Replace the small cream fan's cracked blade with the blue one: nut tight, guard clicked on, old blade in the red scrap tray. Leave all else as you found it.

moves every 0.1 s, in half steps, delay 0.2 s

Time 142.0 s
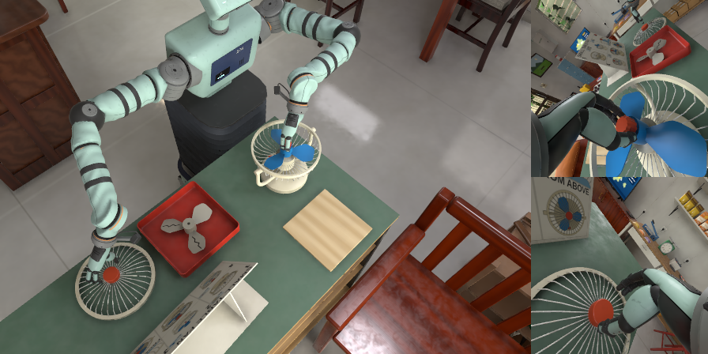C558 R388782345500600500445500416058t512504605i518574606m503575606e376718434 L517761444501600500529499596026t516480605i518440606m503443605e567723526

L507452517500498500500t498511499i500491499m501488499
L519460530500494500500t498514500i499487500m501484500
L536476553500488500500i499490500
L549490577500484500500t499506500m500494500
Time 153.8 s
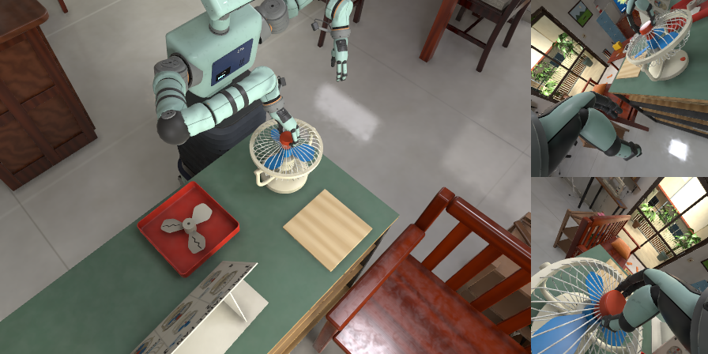C558 R517753444500600500567500426041t512512604i518566606m502566606e439711420 L562751513500600500478500597058t513496605i517425606m503425605e567713610

R490444498t500493500i500507500m500507500
R477452492500502500500t500489500i500512500m501512500
R454462479500506500500t500488500i500512499m501513499
R431472468500510500500m501508499
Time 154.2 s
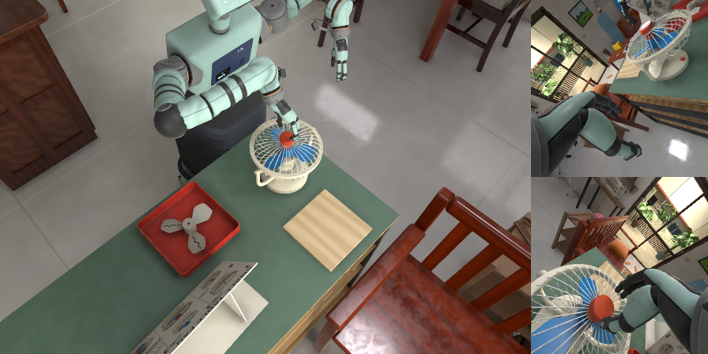C558 R515743443500600500567500426054t512506605i518573606m503573606e436705421 L562751514500600500478500597058t513496605i517425606m503425605e568713610

R416480463500512500500
R412482462500514500500
R412482460499514502500
R412484460499512502500
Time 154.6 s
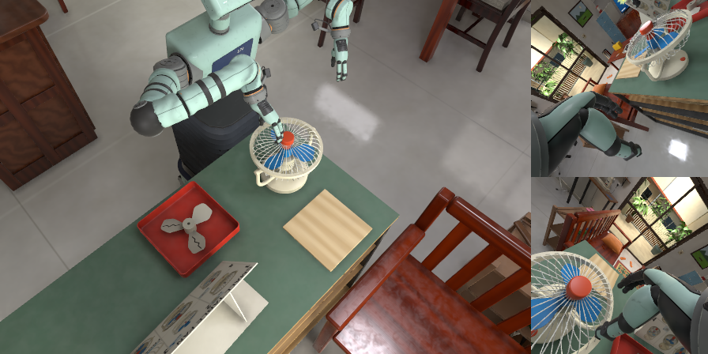C558 R497738434501600499559499419070t512497604i518580605m504581605e418704421 L562751513500600500478500598058t513496605i517425606m503425605e567713610

R414484462501512503500
R412484462501514503500
R412484462500514500500
R419486464500512500500
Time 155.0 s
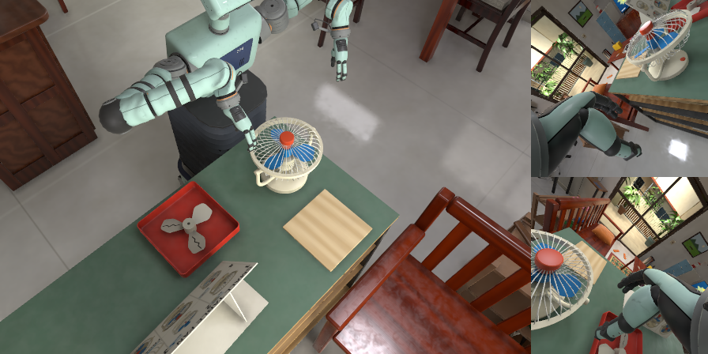C558 R478735425500600500551500414070t512497604i518580605m504581605e397706425 L562751513500600500478500598058t513496605i517425606m503425605e568713610

R448490479
hold
R500498500499502502500
hold
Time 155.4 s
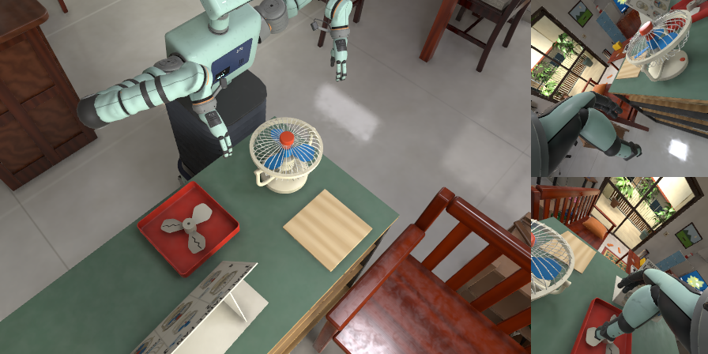C558 R469733421500600500548500412070t512497604i518580605m504581605e386708430 L562751513500600500478500597058t513496605i517425606m503425605e568713609

hold
hold
hold
hold
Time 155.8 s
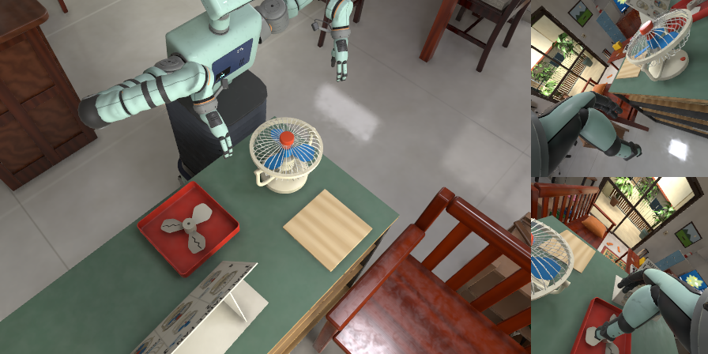C558 R469733421500600500547500412070t512497604i518580605m504581605e386708430 L562751513500600500478500597058t513496605i517425606m503425605e568713609

hold
hold
hold
hold
hold
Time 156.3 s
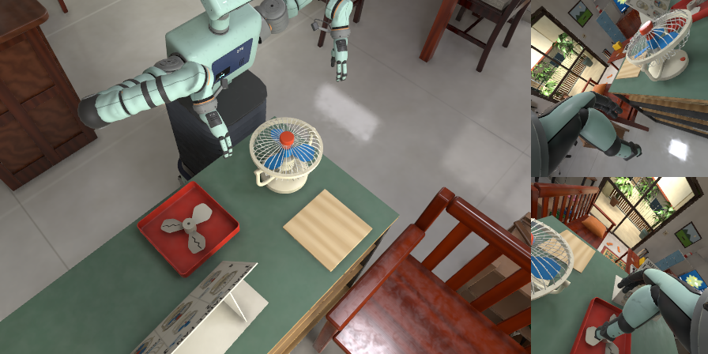C558 R469733421500600500547500412070t512497604i518580605m504581605e386708430 L562751513500600500478500597058t513496605i517425606m503425605e568713609

hold
hold
hold
hold
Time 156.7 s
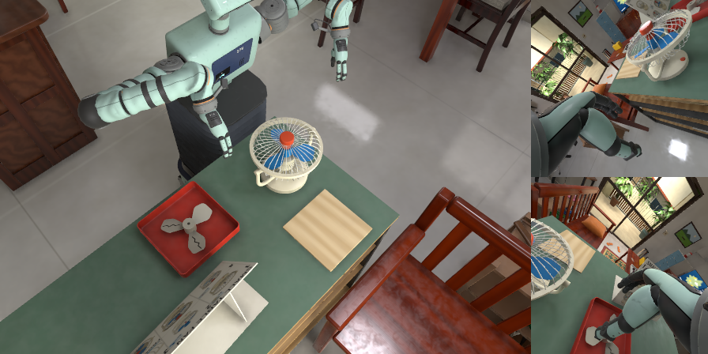C558 R469733421500600500547500412070t512497604i518580605m504581605e386708430 L562751513500600500478500597058t513496605i517425606m503425605e568713609

hold
hold
hold
hold
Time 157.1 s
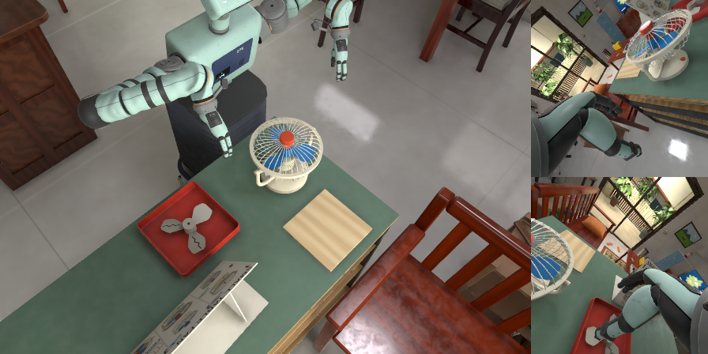C558 R469733421500600500547500412070t512497604i518580605m504581605e386708430 L562751513500600500478500597058t513496605i517425606m503425605e568713609

done
